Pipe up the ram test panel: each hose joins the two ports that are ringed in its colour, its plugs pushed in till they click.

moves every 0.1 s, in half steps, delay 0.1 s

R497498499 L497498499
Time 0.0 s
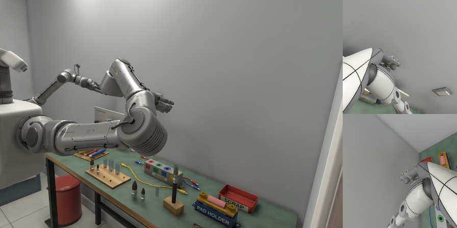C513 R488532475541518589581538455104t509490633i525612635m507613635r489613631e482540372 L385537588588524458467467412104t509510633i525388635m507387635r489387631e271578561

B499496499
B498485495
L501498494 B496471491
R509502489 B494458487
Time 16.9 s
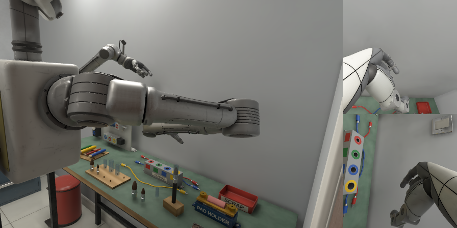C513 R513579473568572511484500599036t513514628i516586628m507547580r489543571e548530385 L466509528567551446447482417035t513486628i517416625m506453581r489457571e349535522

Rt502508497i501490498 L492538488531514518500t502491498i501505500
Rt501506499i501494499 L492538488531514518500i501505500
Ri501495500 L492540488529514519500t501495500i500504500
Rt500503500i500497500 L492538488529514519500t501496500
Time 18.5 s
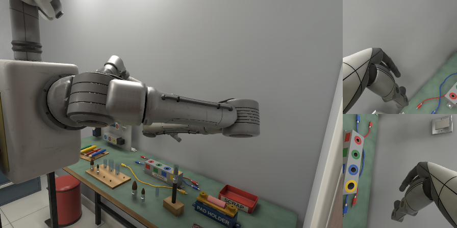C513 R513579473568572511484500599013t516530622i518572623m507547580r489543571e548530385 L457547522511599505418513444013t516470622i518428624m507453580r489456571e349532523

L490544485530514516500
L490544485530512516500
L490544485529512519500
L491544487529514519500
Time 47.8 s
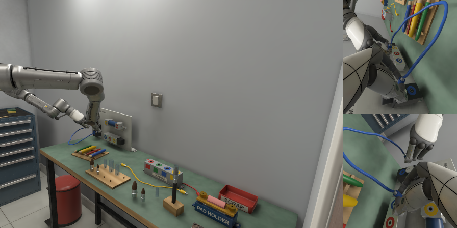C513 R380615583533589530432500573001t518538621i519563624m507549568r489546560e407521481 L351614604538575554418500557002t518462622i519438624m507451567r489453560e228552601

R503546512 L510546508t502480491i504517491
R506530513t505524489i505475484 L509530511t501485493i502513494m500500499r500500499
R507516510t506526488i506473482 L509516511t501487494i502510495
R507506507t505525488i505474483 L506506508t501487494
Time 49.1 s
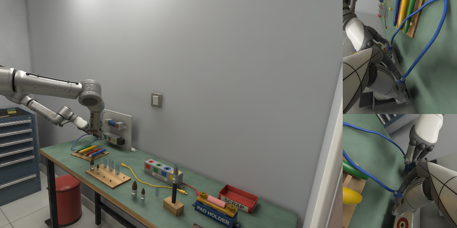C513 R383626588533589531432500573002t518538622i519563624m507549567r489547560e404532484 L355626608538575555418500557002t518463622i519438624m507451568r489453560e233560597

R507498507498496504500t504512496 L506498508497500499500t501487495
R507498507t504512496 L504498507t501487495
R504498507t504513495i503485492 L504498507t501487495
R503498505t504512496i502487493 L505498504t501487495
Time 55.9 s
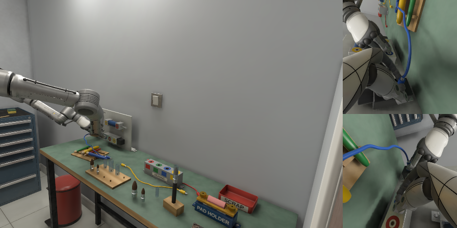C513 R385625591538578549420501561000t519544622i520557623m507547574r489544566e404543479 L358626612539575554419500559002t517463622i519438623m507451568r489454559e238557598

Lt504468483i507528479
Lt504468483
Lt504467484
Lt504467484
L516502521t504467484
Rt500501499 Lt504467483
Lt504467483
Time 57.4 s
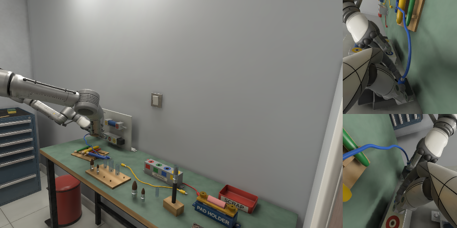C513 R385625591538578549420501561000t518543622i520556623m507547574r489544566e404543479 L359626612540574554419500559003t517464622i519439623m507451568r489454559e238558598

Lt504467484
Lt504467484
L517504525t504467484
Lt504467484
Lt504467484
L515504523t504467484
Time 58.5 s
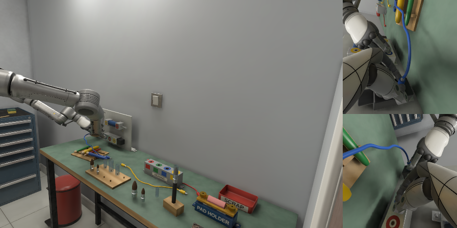C513 R385626591538578549420501561000t518543622i520556623m507547574r489544566e404543479 L359626612537574556419496558003t517464622i519439623m507451568r489454558e239557598

L512502507513498530500t504467484
L507502507501498512500t504467484i506527480
L506500508486500490500t504466484
L504500509481500479500t504466484
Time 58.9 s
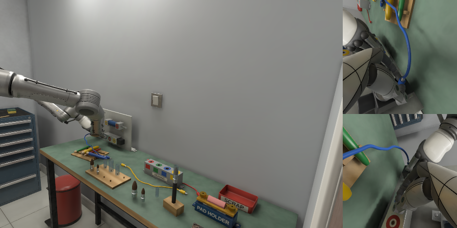C513 R386626591538578549420501561000t518543622i520556623m507547574r489544566e405543479 L359627613525574562420479556003t517465622i519440622m507451568r489453560e248547600

L502502511479500476500t504466483
L502502511478500474500t505465483
L503502512478500478500t505465482
L505504511489498495500t505464482
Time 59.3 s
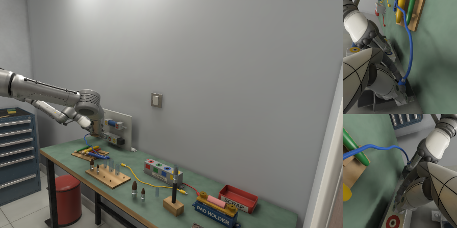C513 R385625591538578549421501561000t518543622i520556623m507547574r489544566e405543478 L359626612538575553419500558004t517466623i520442622m507451568r489452562e239556598

L507504510503498512500t505464482
L507506510510498522500t505464482
L507506510512498526500t505464482
L507506510515498526500t504464482
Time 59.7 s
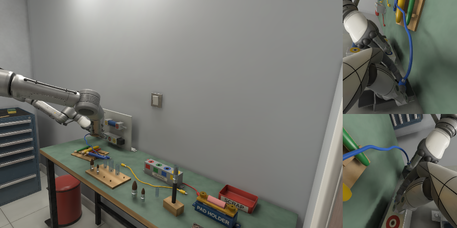C513 R385625591538578549420501561000t518543622i520556623m507547574r489544566e405543479 L359626612535575556419494558003t517466623i520442622m507451568r489453560e242554599

L507504510514500524500t504465482i505525482
L505504511502500506500t504465482
L503502512487500484500t504465482
L502502513481500474500t504465483
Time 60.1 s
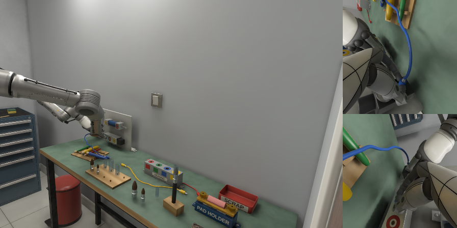C513 R386626591538578549420501561000t518543622i520556623m507547574r489544566e405543479 L359626613524575562420480556003t517466622i520441621m507451568r489453560e248547600

L502504513481502474500t504465483
L503504515486500486500t504465483i505525481
L507506517491498494500t505465482
Lt505464482
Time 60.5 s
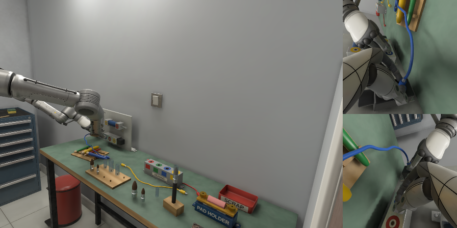C513 R385625591538578549421501561000t518543622i520556623m507547574r489544566e405543478 L359626612537576554419498558003t517466623i520442622m507451568r489452562e241555599

Lt505464482
Lt505464482
Lt505464482
Lt505464482
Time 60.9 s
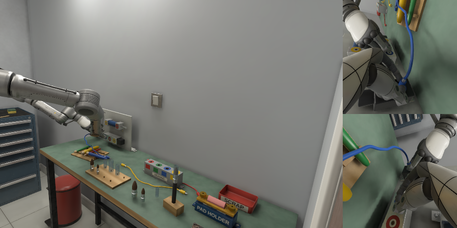C513 R385625591538578549420501561000t518543622i520556623m507547574r489544566e404543479 L359626612537575554418498558003t517466623i520442622m507451568r489452562e240556598

R499498498t500498500i500502500m500500501r500500501 L505504511t505464482
R496492493t499491500i499511500m500500502r500499504 L503502508t505464482
R489480483t498486500i498515500m500500502r500499505 L500500500t505464482
R484466472i498513500m500500502 L498498497t503472488i504519486r500501499
R481452457500502500500m500500505r500500502 L497498495t501490497i501507496r500500499
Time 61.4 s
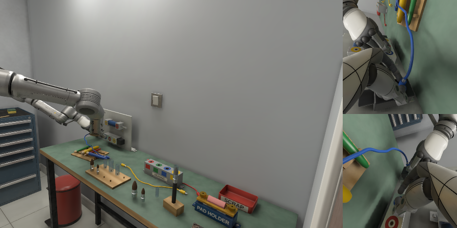C513 R384624589538578549420501561005t517535622i519566623m507547575r489543569e406541477 L359626612537575554418498558003t517466623i520442622m507451568r489452562e239556598

R482444447500504500500 Lt500501500i501500500r500499500
R493450442500512500500 Li500499500
R507466442502520499500 Lt500501500r500500501
R523486444502528499500t500501500i500499500 L498498497t500501499i500499499
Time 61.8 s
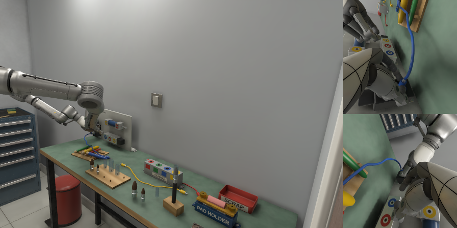C513 R382613579540578548423500564014t516529622i518573623m507547580r489543571e411532469 L359626612537576553418500557006t517468623i520441623m507451568r489451561e239555599

R535502448503534501500 L497494495t500503499i500497499
R541510449502538499500 L493482490500502500500t499505499i499492500m500501504r500502502
R542510448503538498500 L489466488t500501500i499493501m500501506r500502504
R541510449503538498500e502522467 L480446487t499502500i498492501m500500506r500502505
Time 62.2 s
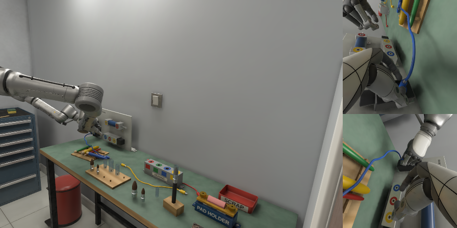C513 R389613568551578538441499581013t516530622i518572623m507547580r489543571e413534458 L359624611537577552418500558010t516471622i520437622m507452569r489452563e238554599

R541510449503540498500e501518473 L475428483i499495501m500500507r500501505
R542510451503540498500e501516476 L471416478t500501500m500500506r501502504
R542512451502538499500 L469408475t500498500m500501505r501502504
R543512450502538499500 L467404469
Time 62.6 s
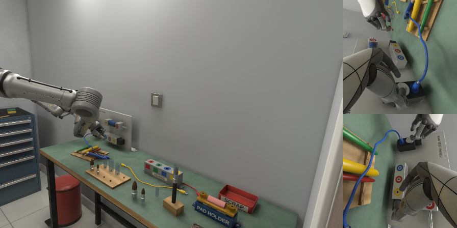C513 R399615556560576524466497594013t516530622i518572623m507547580r489543571e414538451 L354610607538576552419500558016t516473622i518429623m507453578r489455569e232545603

R542512451503538498500 L467402464
R540514452503538498500 L462410458e473430510
R538518456501534497500 L457422449
R532530465501526497500 L448442436
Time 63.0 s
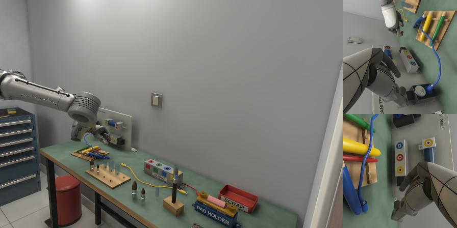C513 R409618545565576507494495600013t516530622i518572623m507547580r489543571e414542445 L347590600538576552419500558013t516471622i518429623m507453580r490456571e225530606

R526544473502518499500e493526500 L444462429
R515552483 L452476438
R508552490499502498500 L464484457
R504540495 L482492476
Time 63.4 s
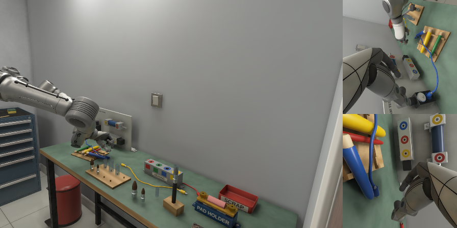C513 R415627539565576499508495600013t516530622i518572623m507547580r489543571e412548443 L336581587538576552419500558013t516471622i518429623m507453580r490456571e217526606

R502524496
R499510498
R499502498
L496498498
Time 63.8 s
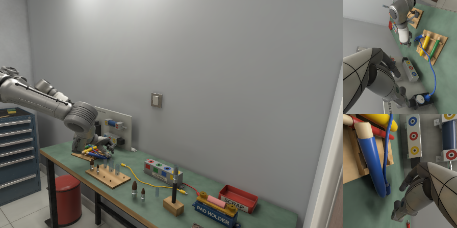C513 R416633538566575498508495600013t516530622i518572623m507547580r489543571e411552443 L334580584537577552419500558013t516471622i518429623m507453580r490456571e216526605

hold
hold
R497500499501496502500
R494500499501488504500
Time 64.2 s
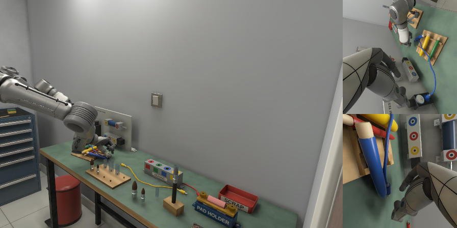C513 R416633538566575498508495600013t516530622i518572623m507547580r489543571e411552443 L334580584537577552419500558013t516471622i518429623m507453580r490456571e216526605

R491502497499480510500
R488504496499472513500
R488506496500466514500e507478478
R486506497500466514500
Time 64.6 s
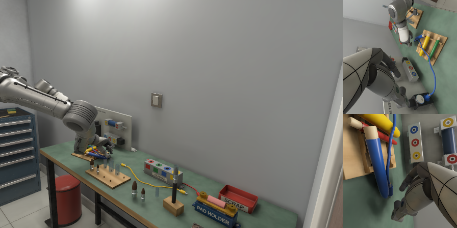C513 R414635538561579507494496600013t516530622i518572623m507547580r489543571e412549439 L334580584537577552419500558013t516471622i518429623m507453580r490456571e216526605

R489508498499472513500
R491510497499478510500
R493514497502486506500
R494514499
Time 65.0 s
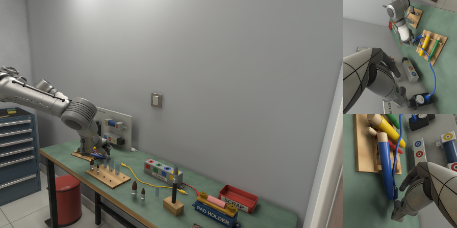C513 R411637538551584518474495596013t516530622i518572623m507547580r489543571e413547435 L334580584537577552419500558013t516471622i518429623m507453580r490456571e216526605

R497512499
R497508499
hold
hold
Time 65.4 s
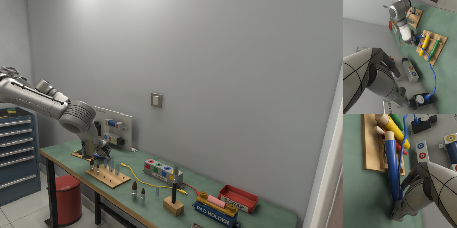C513 R411640539550584520472494596013t516530622i518572623m507547580r489543571e412549434 L334580584537577552419500558013t516471622i518429623m507453580r490456571e216526605

Ri500499500
Rt501504501i501496501
hold
Ri501495500
Rt501505500i500494500
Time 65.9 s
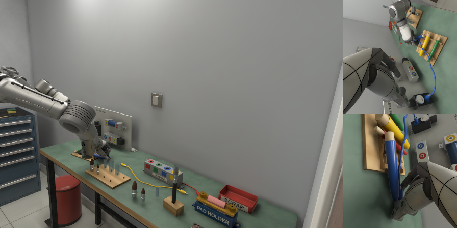C513 R411640538550584520472494596010t516531622i519569624m507547580r489543571e412549434 L334580583537577552419500558013t516471622i518429623m507453580r490456571e216526605

Rt501505500i500494500
Rt501505500i500495500
R498502501500500500500t500505499i501495498
Rt501515494i503485491m500500497r500500497
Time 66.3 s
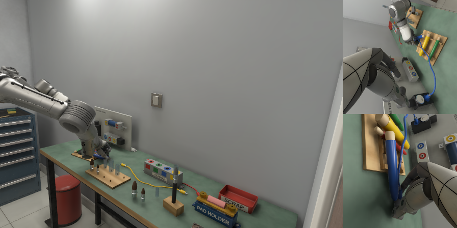C513 R411639538550584520472494596006t517534623i518564625m507547580r489543571e412549434 L334580584537577552419500558013t516471622i518429623m507453580r490456571e216526605

Rt502525489i505477485
Rt503528488i505476484m500500496r500500497
Rt503527488i505478486m500500497r500500497
Rt503527489m500500497r500500497
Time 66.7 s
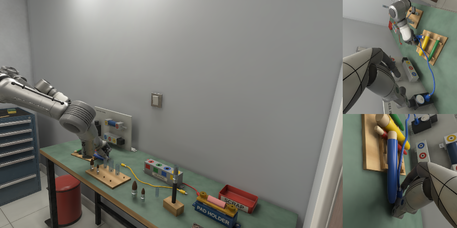C513 R411640539550585520472494596002t517536621i520561622m507547576r489544568e412549435 L334580584537577552419500558013t516471622i518429623m507453580r490456571e216526605

Rt502526489m500500497r500500497
Rt503526489m500500497r500501497
Rt503526489m500500497r500501497
R501496502t503526489m500500497r500501497
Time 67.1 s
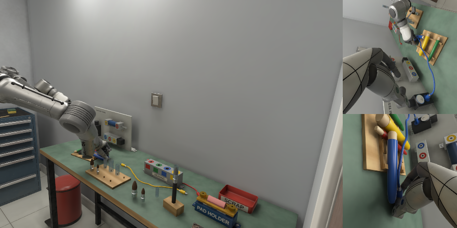C513 R411640539550585520472494596002t517536621i519561622m507547572r489544564e412549435 L334580584537577552419500558013t516471622i518429623m507453580r490456571e216526605

R505494504t503526489m500500497
R513492508t502524490i504480488m500501497r500501498
R519490514t501519493i503484492r500501498
R522492519t501513496i502489496m500501498r500501498
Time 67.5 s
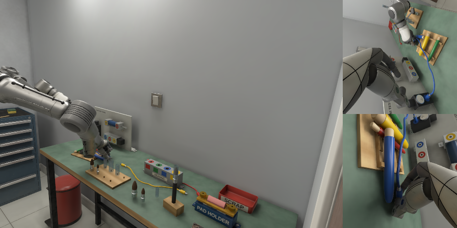C513 R413639540550585520472494596002t517536621i520561622m507548569r489545561e412549435 L334580584537577552419500558013t516471622i518429623m507453580r490456571e216526605

R523498521t501511496i501491496m500501498r500501499
R521502517t501512496m500501499r500501500
R513502513t501512496
R507502507t501512496
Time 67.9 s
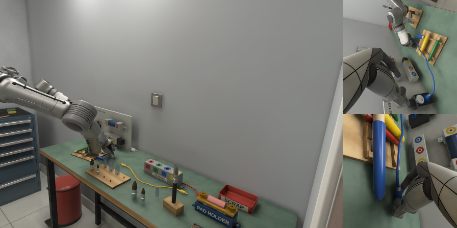C513 R417639544550585520472494596003t517536622i520562623m507549567r489547560e412549438 L334580584537577552419500558013t516471622i518429623m507453580r490456571e216526605

R505502504t501509497i501492497
Rt500503499i500497499
Rt500499500i500501500
hold
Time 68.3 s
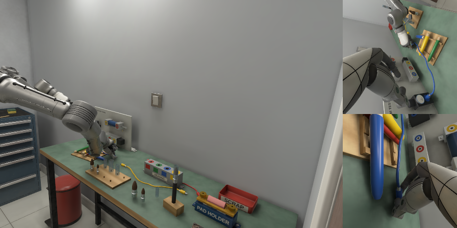C513 R419640545550585520472494596005t517535622i519562623m507549567r489547560e412550439 L334580584537577552419500558013t516471622i518429623m507453580r490456571e216526605

Rt500499500
Ri500501500
Rt500497500i500503500
Rt499494500i499508500m500499504r500498503
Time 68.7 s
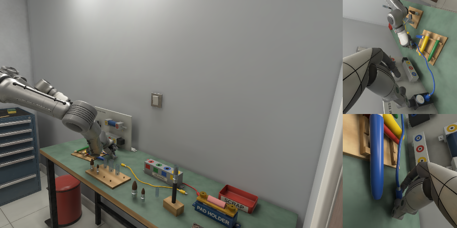C513 R419640545550585520472494596007t517534622i519564623m507549567r489547560e412550439 L334580584537577552419500558013t516471622i518429623m507453580r490456571e216526605

Rt499493500i499509500m500499506r500497506
Rt499493500i499506500m499499506r500497507
Rt499495501i499501500m499500507r500499506
Rm500500506r500500505
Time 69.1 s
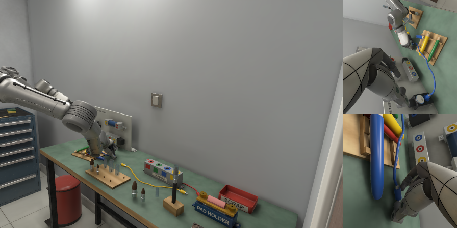C513 R419640545550585520472494596017t516527621i518573623m507548573r489543566e412550439 L334580584537577552419500558013t516471622i518429623m507453580r490456571e216526605

Rm500499505r500500504
Rm500500502
Rt500499501m500500502
hold
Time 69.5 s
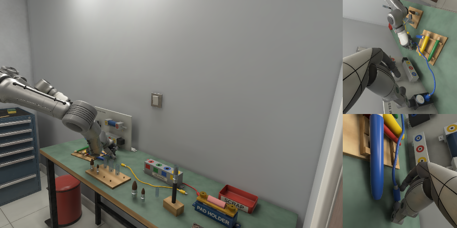C513 R418640545550585520472494596017t516526622i518572623m507547579r489543571e412550439 L334580584537577552419500558013t516471622i518429623m507453580r490456571e216526605

Rt500500501
hold
Rt500500501
R497500499500502500500
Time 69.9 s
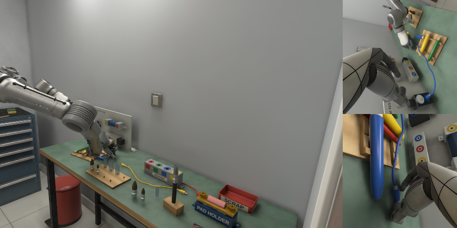C513 R418640545550585520472494596017t516527622i518572623m507547580r489543571e412550439 L334580584537577552419500558013t516471622i518429623m507453580r490456571e216526605

R496500498500506500500t500500501
R491500497499514498500e500498514
R486500493501522497500t500501500e499500520
R483500492501526497500e497506521
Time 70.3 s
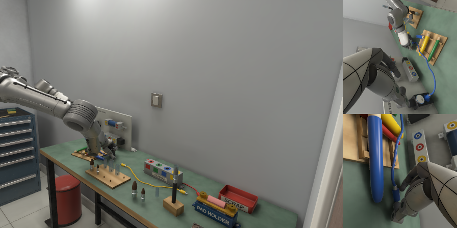C513 R418639545552584516479495598016t516527623i518572623m507547580r489543571e412549440 L334580584537577552419500558013t516471622i518429623m507453580r490456571e216526605

R482500491499526496500
R483500492499522496500
R487498494501518497500
R491498497499512498500
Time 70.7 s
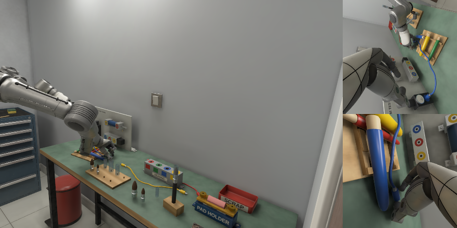C513 R415639543555583507496495600016t516528623i518572623m507547580r489543571e412551443 L334580584537577552419500558013t516471622i518429623m507453580r490456571e216526605

hold
hold
Rt500500499
Rt501504499i501497500
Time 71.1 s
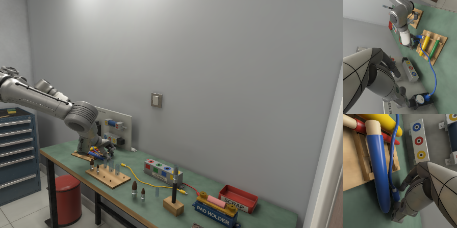C513 R414639542556583504499496600016t516528623i518572623m507547580r489543571e411551445 L334580584537577552419500558013t516471622i518429623m507453580r490456571e216526605

Rt501505500i501496501
Ri501496500
Rt501504500i500495500
Rt501505500i500495500
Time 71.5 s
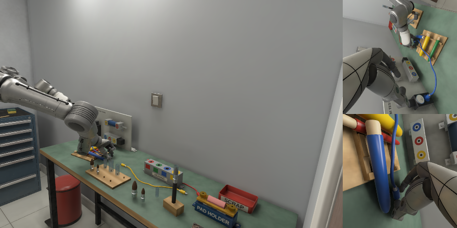C513 R414639542556583504499496600009t517532622i519568624m507547580r489543571e411551445 L334580584537577552419500558013t516471622i518429623m507453580r490456571e216526605

Rt501505500i500495500
Rt501505500i501495500
Rt501505500i501495500
Rt501505500i501495500
